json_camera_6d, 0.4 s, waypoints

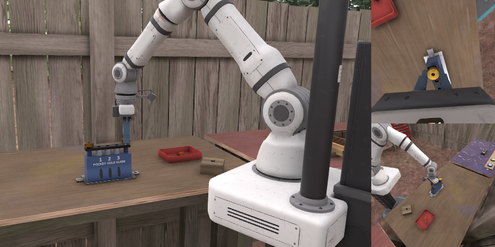R -202 51 1297, -3 98 21, 21 21 -95, 27. Base. Camera 469, 3 -98 -21
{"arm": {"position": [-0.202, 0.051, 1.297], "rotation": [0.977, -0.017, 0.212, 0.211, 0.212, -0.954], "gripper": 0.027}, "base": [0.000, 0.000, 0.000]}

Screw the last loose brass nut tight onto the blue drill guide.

{"arm": {"position": [-0.205, 0.051, 1.298], "rotation": [0.762, 0.157, -0.628, -0.646, 0.140, -0.750], "gripper": 0.016}, "base": [0.000, 0.000, 0.000]}
